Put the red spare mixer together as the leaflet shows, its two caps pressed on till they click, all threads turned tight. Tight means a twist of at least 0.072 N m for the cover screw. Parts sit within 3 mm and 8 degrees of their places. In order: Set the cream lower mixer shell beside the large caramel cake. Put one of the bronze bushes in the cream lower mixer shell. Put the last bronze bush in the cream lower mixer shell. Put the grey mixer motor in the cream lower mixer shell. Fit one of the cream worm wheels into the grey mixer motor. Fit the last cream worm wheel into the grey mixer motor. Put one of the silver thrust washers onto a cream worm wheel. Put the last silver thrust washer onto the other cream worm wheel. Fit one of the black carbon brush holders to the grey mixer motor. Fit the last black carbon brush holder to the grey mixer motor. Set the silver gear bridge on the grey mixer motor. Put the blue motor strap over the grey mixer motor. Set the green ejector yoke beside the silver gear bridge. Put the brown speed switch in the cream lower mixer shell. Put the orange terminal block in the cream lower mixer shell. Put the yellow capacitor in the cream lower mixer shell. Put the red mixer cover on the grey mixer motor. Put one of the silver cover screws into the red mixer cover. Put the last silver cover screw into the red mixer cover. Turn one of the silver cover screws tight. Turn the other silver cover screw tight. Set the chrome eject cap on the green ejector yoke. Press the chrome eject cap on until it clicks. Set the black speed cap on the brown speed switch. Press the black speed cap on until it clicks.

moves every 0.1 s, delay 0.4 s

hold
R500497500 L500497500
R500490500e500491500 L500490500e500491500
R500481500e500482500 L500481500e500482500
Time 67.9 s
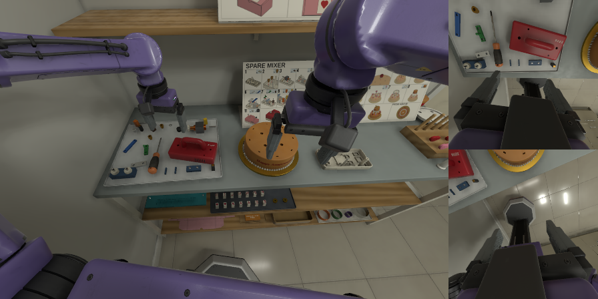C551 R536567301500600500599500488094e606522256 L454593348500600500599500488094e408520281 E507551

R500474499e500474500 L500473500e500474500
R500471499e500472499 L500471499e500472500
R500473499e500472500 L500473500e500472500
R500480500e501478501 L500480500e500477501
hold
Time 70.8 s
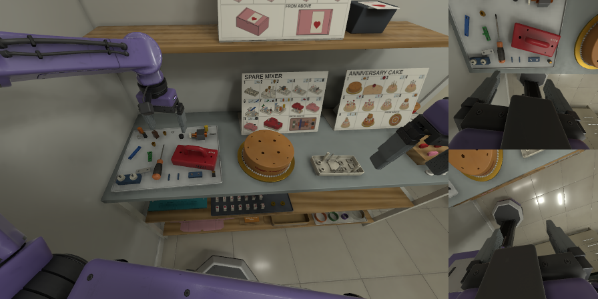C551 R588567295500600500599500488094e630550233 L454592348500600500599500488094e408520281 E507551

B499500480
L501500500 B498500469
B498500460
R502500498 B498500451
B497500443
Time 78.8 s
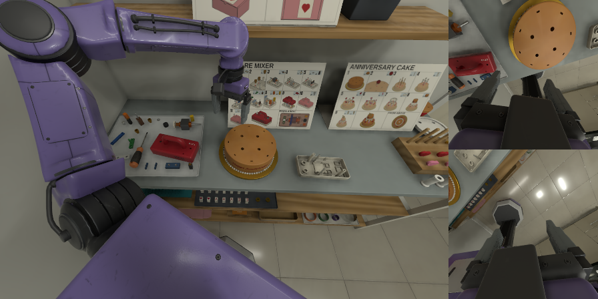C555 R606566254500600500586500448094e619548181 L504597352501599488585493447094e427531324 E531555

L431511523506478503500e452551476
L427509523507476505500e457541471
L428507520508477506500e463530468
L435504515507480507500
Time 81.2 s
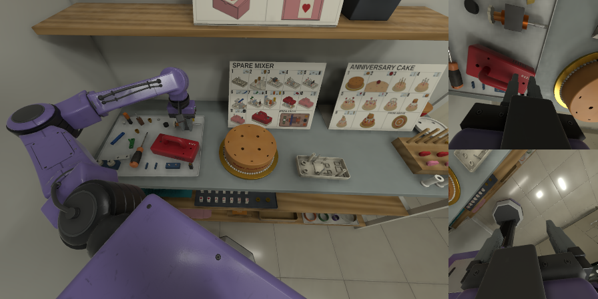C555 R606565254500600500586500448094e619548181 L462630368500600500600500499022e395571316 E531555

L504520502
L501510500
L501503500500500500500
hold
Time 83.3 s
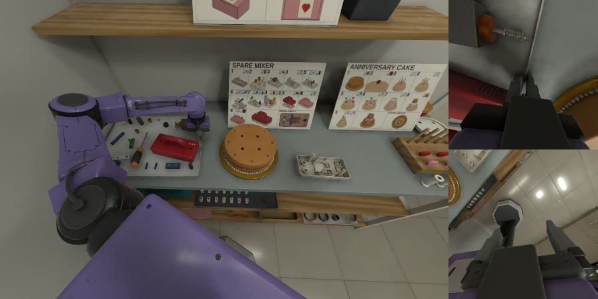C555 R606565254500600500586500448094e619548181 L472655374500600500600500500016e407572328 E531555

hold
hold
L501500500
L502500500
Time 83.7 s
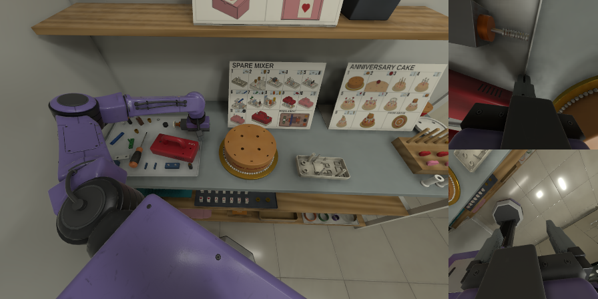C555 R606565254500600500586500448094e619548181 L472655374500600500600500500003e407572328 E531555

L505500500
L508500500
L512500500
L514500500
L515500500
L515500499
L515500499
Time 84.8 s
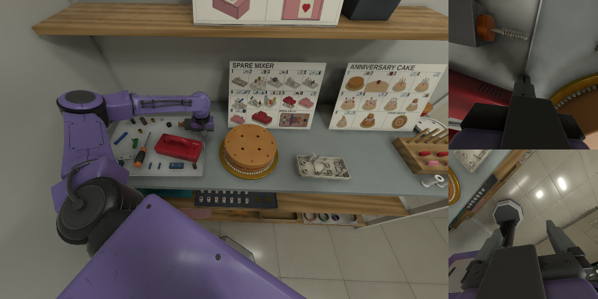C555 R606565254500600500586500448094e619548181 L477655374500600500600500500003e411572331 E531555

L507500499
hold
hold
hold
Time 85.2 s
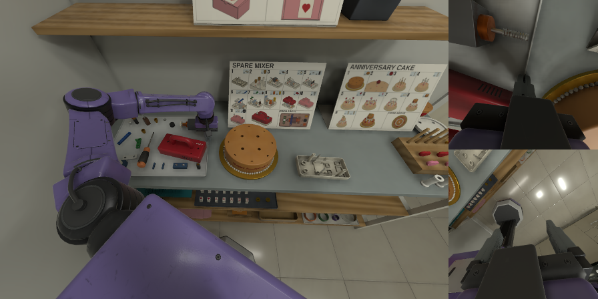C555 R606565254500600500586500448094e619548181 L481655374500600500600500500003e414572332 E531555

L502500500500499500513
hold
hold
hold
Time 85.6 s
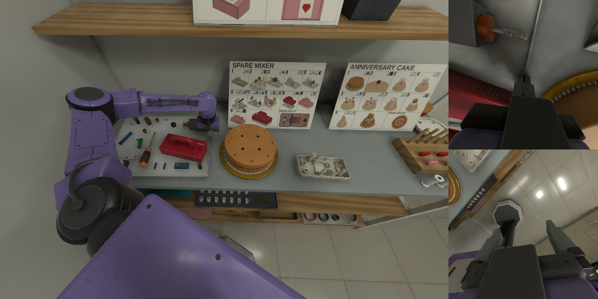C555 R606565254500600500586500448094e619548181 L482655374500600500600500500003e415571333 E531555

L500499500
L500493500
L500486500
L500478500e494498497
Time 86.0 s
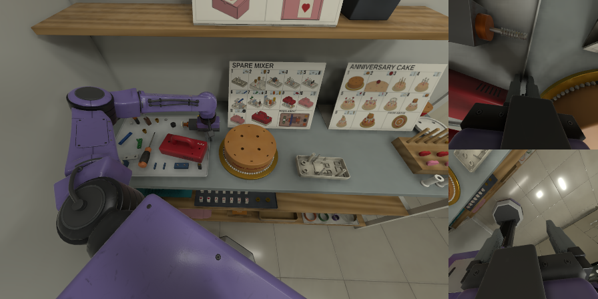C555 R606565254500600500586500448094e619548181 L483655374500600500600500500016e415571333 E531555

L501472499500501500500
L503464498500503500500
L506458497500505500500
L517454492500511500500
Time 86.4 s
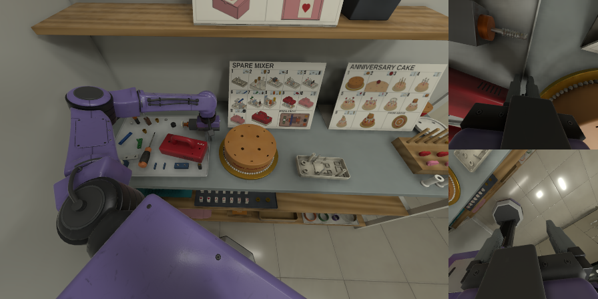C555 R606565254500600500586500448094e619548181 L483653374500600500600500501016e415571333 E531555

L528455487500517500508
L540464481500522500500
L548475477500524500500e530489513
L554486475499524500500e537492515
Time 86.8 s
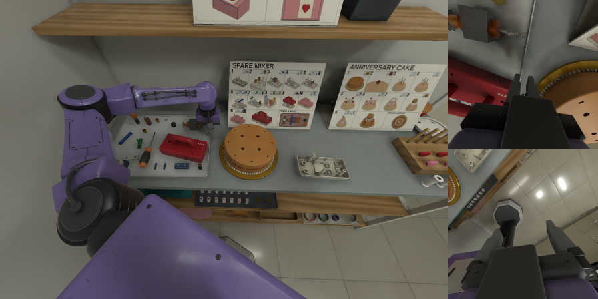C555 R606566254500600500586500448094e619548181 L484642373500600500600500498016e413569332 E531555

L556493474499524500500e541496515
L557498474500524500500e544497514
L557499473500524500500e546498512
L557500473500524500500e549500510
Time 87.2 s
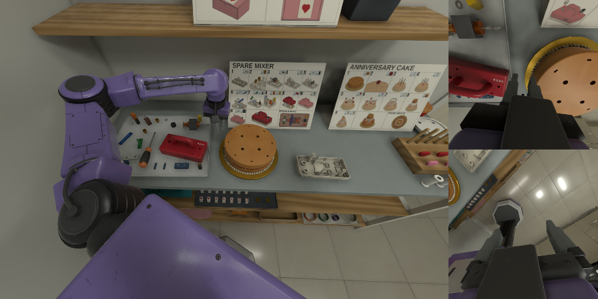C555 R606566254500600500586500448094e619548181 L493630369500600500598500480024e419564334 E531555

L558500472500523499500
L557501473500523499500
L557500473500524499500e551501501
L557500473500524499500e553506499
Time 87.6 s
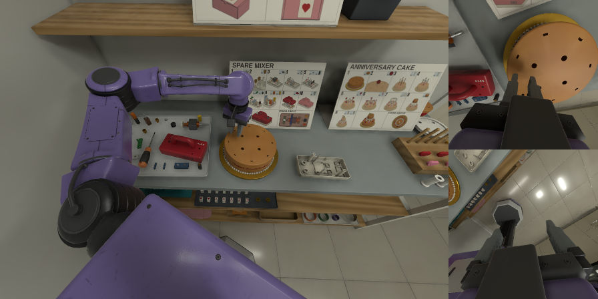C555 R606565254500600500586500448094e619548181 L514628359499600500587501450024e433562339 E531555

L557500473500524500500e554506495
L557500473500524499500e554507492
L557500473500524499500e555508488
L557499474500524499500e555509484
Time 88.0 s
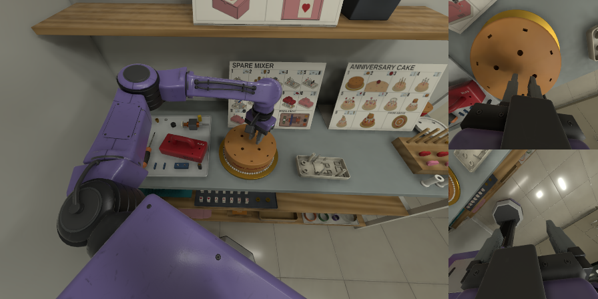C555 R606565254500600500586500448094e619548181 L531628351500600500572500431024e450562341 E531555

L557500474500523499500e555510480
L557500474500524499500e555510475
L557500473501524499500e555510470
L557500473501524500500e557511462
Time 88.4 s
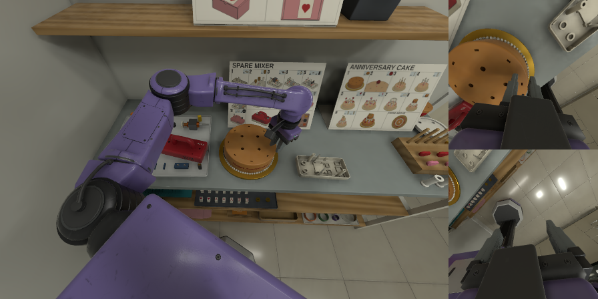C555 R606566254500600500586500448094e619548181 L552628341500600500547500412024e469564339 E531555

L555501474501523500500e554513457
L547509478500520499500e546515458
L535518484500516499500
L521524491500511499500
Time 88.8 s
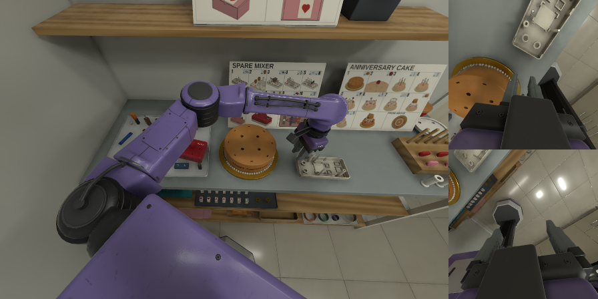C555 R606566254500600500586500448094e619548181 L571628333500600499521499402024e488568331 E531555

L510525497
L503522501
L500518502
L499512501
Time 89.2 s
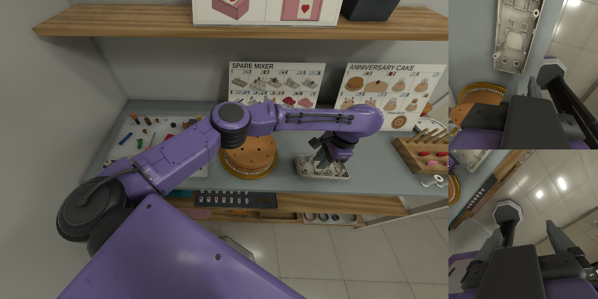C555 R606566254500600500586500448094e619549181 L586630325499600499499499400024e504572317 E531555

hold
L500502500
hold
hold
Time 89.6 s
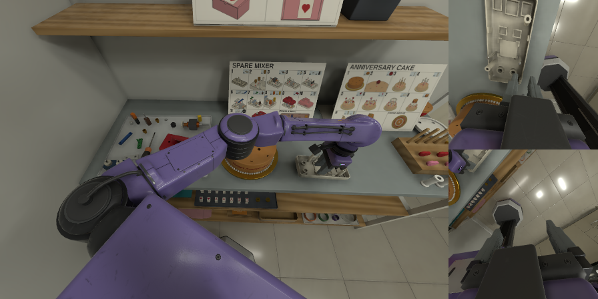C555 R606566254500600500586500448094e619548181 L590638324500600499492499400024e507576313 E531555

hold
L502502499501499500490
L504505498
L504514498
L502523499
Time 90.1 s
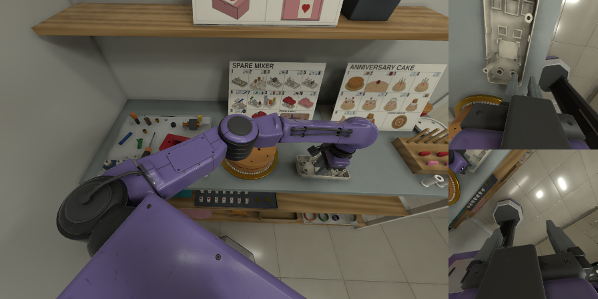C555 R606566254500600500586500448094e619548181 L590639324500600499492499400024e507577313 E531555

L501530500
L500533500
L500529500
L500523500
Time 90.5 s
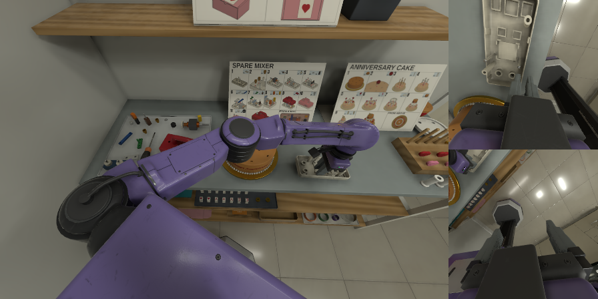C555 R606566254500600500586500448094e619548181 L591641323500600500493500400014e509577311 E531555

L500513500
L500506500
hold
hold
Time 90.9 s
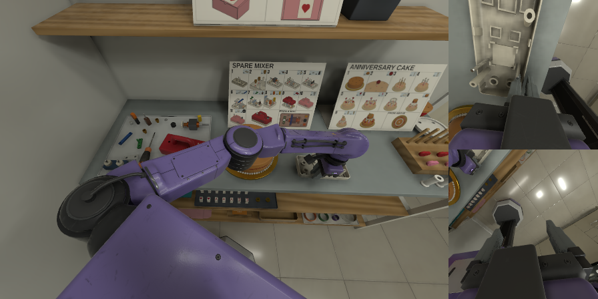C555 R606566254500600500586500448094e619548181 L591651323500600500493500400014e510582308 E531555

L500500500500500500486
hold
hold
hold
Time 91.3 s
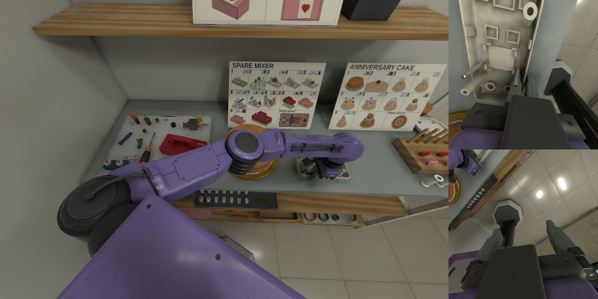C555 R606566254500600500586500448094e619548181 L591655323500600500493500400014e510584307 E531555

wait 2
L500493500
L498486499e494496510
L490480494500498500500
L478480488500495500500
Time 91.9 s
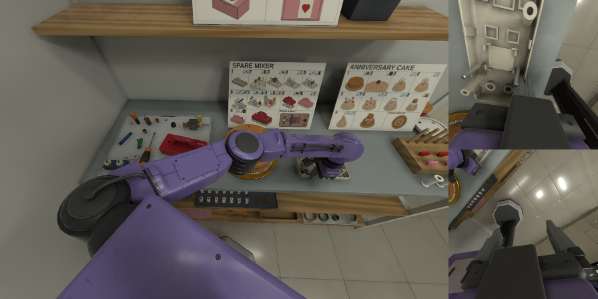C555 R606566254500600500586500448094e619548181 L592655323500600500493500400002e511584307 E531555

L464484479500492500500
L452491473500491500500e455484547
L447497469499490500500e458486540
L450500470499491500500e462489531
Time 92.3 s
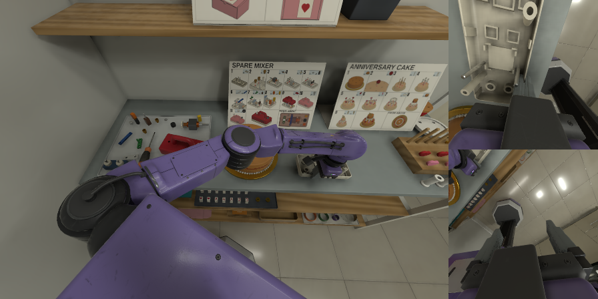C555 R606566254500600500586500449094e619548181 L590651322500600500494500400002e508583310 E531555

L460506476499492501500
L472510483
L485509491500497501500
L493505495
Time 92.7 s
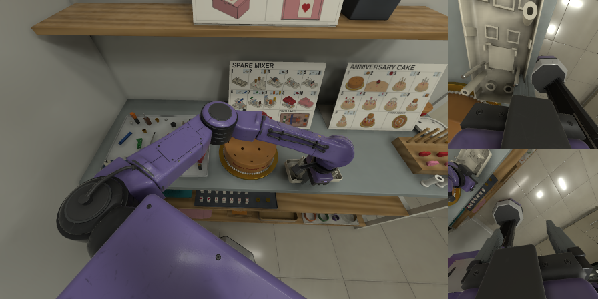C555 R606565254500600500586500448094e619548180 L576648314501600501505501400002e495577325 E531555

hold
hold
L500500500500500499500
hold
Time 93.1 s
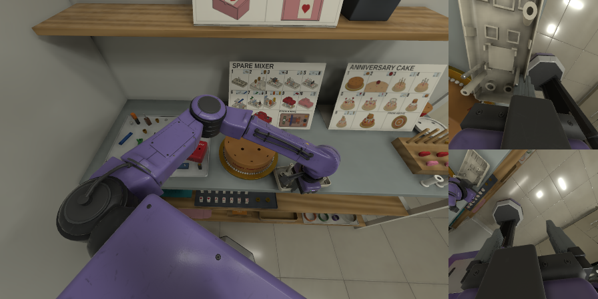C555 R606566254500600500586500448094e619549181 L567651308500600500510500401002e488576330 E531555

hold
hold
L501502501
L502506502
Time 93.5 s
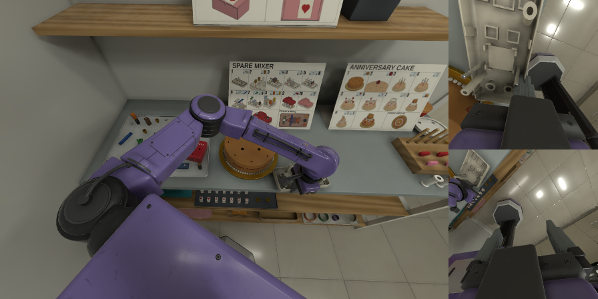C555 R606566254500600500586500448094e619549181 L566651308500600500511500401002e488576331 E531555

L503509502
L503509502500500499500
L502507502
L501505501
hold
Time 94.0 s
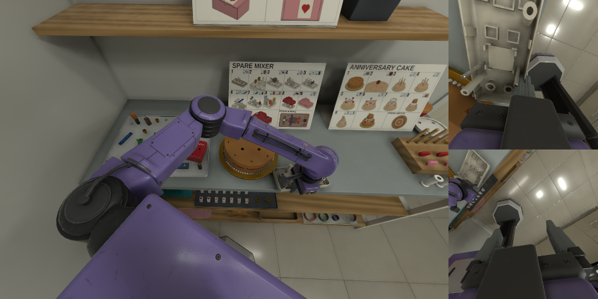C555 R606566254500600500586500448094e619549181 L566651308500600500511500401002e488577331 E531555

L500502500
L500501500
hold
hold
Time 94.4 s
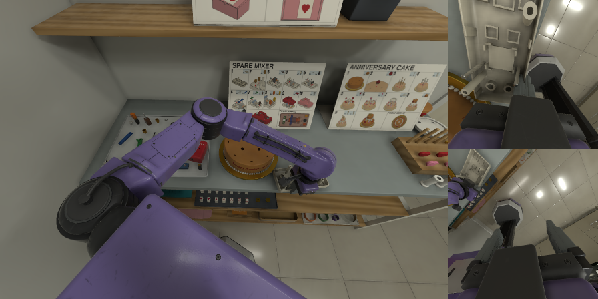C555 R606566254500600500586500448094e619549181 L567654309501600500511499401002e488578330 E531555

L500501500500500499512
hold
hold
hold
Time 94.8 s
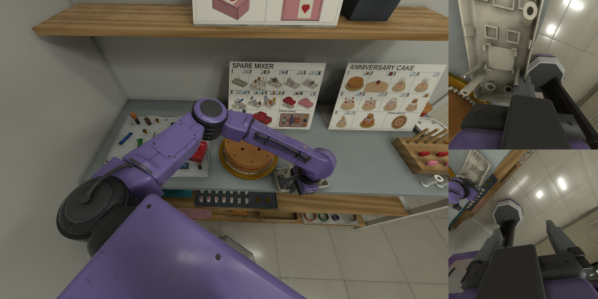C555 R606566254500600500586500448094e619549181 L567655309500600500511500401002e489578330 E531555

L500493500
L500481500e498493502
L500466500e497485503
Re500501500 L499455500e496477503
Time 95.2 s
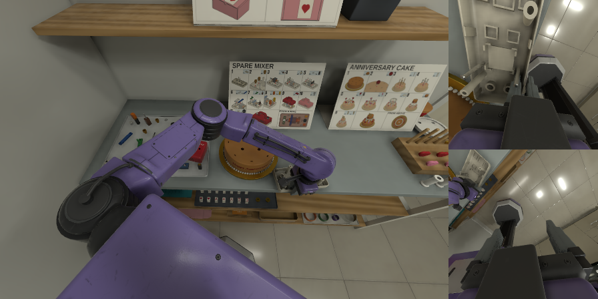C555 R606566254500600500586500448094e619549181 L567655309501600500511500401014e489578330 E531555

L497449502e493471504
L492449505e490471505
L481456512e479476510
L465468521e464481516
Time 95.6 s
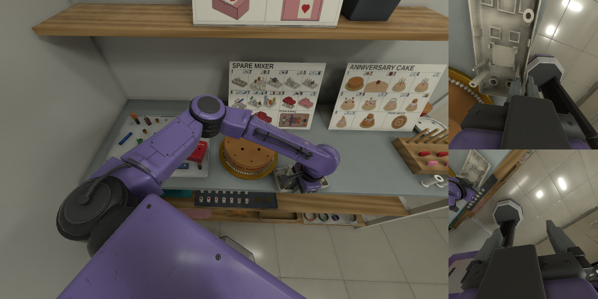C555 R606566254500600500586500448094e619549181 L567648309501600500511500401014e488576331 E531555

L452480529499499501528e450488520
L443490534e442493520
L440496536e438498517
L439499537e436501513
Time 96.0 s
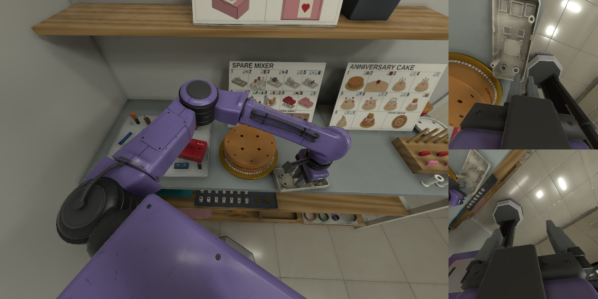C555 R606566254500600500586500449094e619548181 L564632311501600500511500401014e484567333 E531555

L439501537500499501500e436502508
L439501536e436503503
L439501536e436506499
L439501536500499501500e436506494
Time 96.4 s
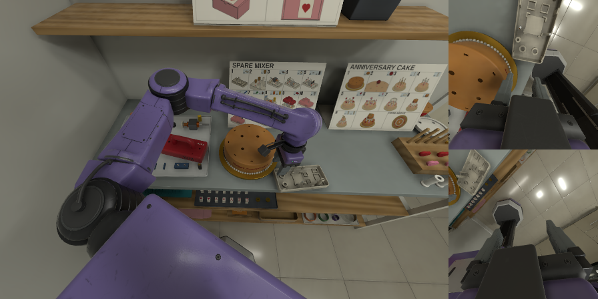C555 R606565254500600500586500449094e619548181 L546628322501600499512499401042e466563339 E531555

L439501537e438506490
L439502537e441507486
L440501537500499501500e445507483
L439502537e448508480
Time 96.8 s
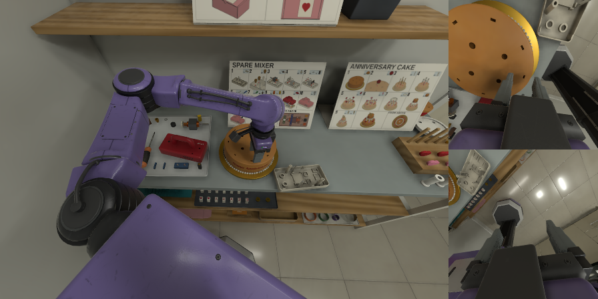C555 R606565254500600500586500448094e619548181 L526628334501600499513499401042e444564341 E531555

L439501536e450507477
L439501536500499501500e455508476
L439500536
L440500537
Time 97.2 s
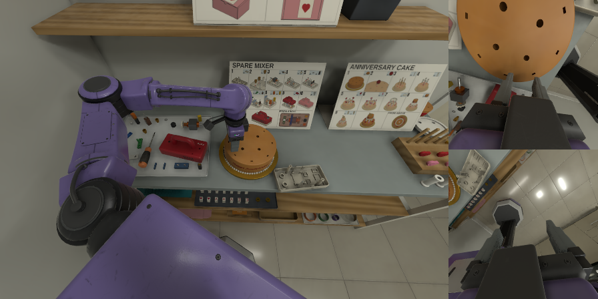C555 R606566254500600500586500448094e619548181 L506628347501600499514499401042e425567337 E531555

L440500537501499501500
L440501537
L440501536
L440500536500499500500
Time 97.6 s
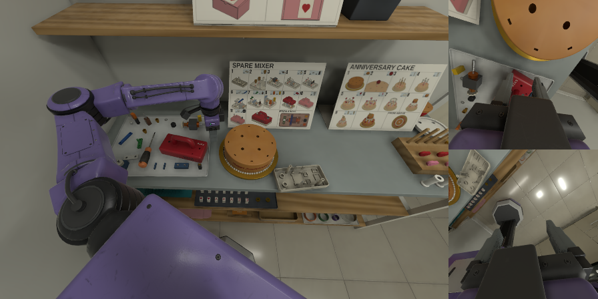C555 R606566254500600500586500448094e619548181 L486628359501600499514499401042e409569329 E531555

L440500536
L440500536
L440500536500499501500
L440500536
